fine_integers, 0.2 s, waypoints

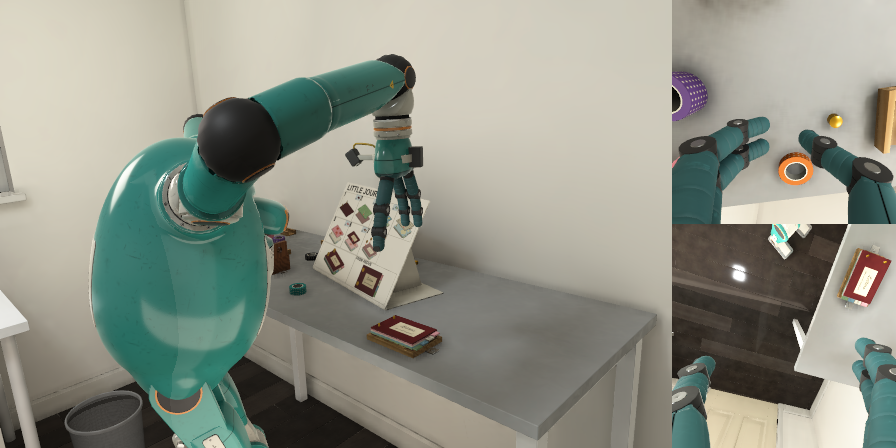R 310 -384 325, 1 0 -100, 68 73 1, 126, tips 0 -75 146, 12 74 147, -12 74 147. L 163 753 54, -1 0 -100, -97 -26 1, 27, tips 0 22 145, 12 -21 147, -12 -21 146. Base. Camera 9 -1142 539, 25 94 -24, 96 -27 -6
31034,-38428,32529,11541,29181,84,12610,0,-7490,14558,1152,7366,14673,-1152,7366,14673,16279,75344,5386,24866,-19104,-77,2668,0,2247,14528,1152,-2130,14656,-1152,-2130,14625,0,0,0

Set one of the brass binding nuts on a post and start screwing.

31053,-38401,32532,11540,29183,84,12610,0,-7487,14560,1151,7360,14675,-1152,7360,14675,14959,74791,5285,24854,-19121,-72,2643,0,2286,14513,1152,-2163,14627,-1151,-2163,14634,0,3,0
